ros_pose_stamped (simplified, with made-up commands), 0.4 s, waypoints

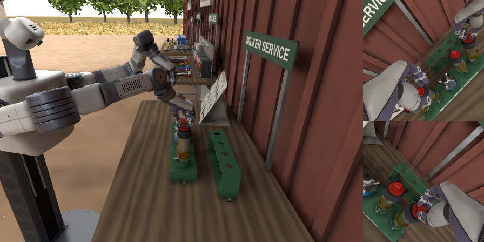R 632 98 250, 3 4 -100, 86 50 5, 5, tips 15 39 123, 24 59 124, 4 59 124, -10 43 56, -22 41 51. L 503 305 337, 0 0 -100, -100 0 0, 25, tips 15 -26 124, 24 -67 125, 7 -67 125, -10 -40 66, -21 -39 60. Base. Camera 797 -680 641, -20 88 -43, 97 22 1
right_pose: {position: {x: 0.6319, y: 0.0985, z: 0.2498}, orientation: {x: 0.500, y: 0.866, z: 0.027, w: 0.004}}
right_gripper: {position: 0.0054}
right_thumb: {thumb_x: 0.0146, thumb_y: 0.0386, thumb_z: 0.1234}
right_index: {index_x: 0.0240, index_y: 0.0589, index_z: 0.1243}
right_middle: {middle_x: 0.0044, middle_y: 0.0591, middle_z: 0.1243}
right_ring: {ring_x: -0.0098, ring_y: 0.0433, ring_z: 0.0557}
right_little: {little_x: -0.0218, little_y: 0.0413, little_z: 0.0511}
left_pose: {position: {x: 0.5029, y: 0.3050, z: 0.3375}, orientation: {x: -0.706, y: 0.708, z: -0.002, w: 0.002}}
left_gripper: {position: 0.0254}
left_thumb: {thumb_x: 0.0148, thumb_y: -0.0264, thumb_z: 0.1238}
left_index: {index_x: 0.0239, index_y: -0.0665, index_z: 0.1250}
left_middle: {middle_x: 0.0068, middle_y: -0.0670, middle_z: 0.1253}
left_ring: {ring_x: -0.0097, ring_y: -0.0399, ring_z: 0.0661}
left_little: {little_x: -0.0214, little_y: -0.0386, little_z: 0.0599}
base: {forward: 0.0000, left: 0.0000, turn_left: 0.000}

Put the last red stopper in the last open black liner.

right_pose: {position: {x: 0.6334, y: 0.0983, z: 0.2320}, orientation: {x: 0.500, y: 0.866, z: 0.023, w: 0.002}}
right_gripper: {position: 0.0000}
right_thumb: {thumb_x: 0.0169, thumb_y: 0.0621, thumb_z: 0.1130}
right_index: {index_x: 0.0216, index_y: 0.0474, index_z: 0.1197}
right_middle: {middle_x: 0.0049, middle_y: 0.0466, middle_z: 0.1186}
right_ring: {ring_x: -0.0099, ring_y: 0.0435, ring_z: 0.0555}
right_little: {little_x: -0.0211, little_y: 0.0405, little_z: 0.0520}
left_pose: {position: {x: 0.5045, y: 0.3052, z: 0.3367}, orientation: {x: -0.706, y: 0.708, z: -0.001, w: 0.001}}
left_gripper: {position: 0.0253}
left_thumb: {thumb_x: 0.0149, thumb_y: -0.0265, thumb_z: 0.1238}
left_index: {index_x: 0.0239, index_y: -0.0666, index_z: 0.1250}
left_middle: {middle_x: 0.0068, middle_y: -0.0670, middle_z: 0.1254}
left_ring: {ring_x: -0.0097, ring_y: -0.0400, ring_z: 0.0657}
left_little: {little_x: -0.0212, little_y: -0.0386, little_z: 0.0600}
